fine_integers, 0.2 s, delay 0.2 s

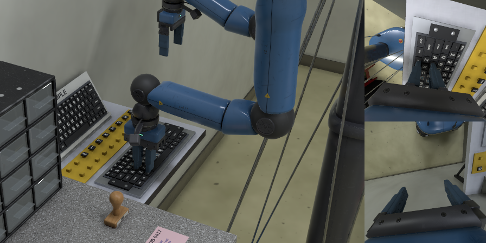R 511 -260 146, 0 0 -100, 0 100 0, 94. L 358 209 28, 1 0 -100, 100 1 1, 24. Base. Camera -233 1360 952, 33 -79 -52, -91 -42 5
51067,-25979,14626,1,31416,1,9400,35828,20867,2812,22091,22287,61,2379,0,0,0

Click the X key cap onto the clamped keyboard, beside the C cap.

51115,-25968,14607,1,31418,-1,9400,35991,20869,3131,22095,22298,47,3069,-5,1,0
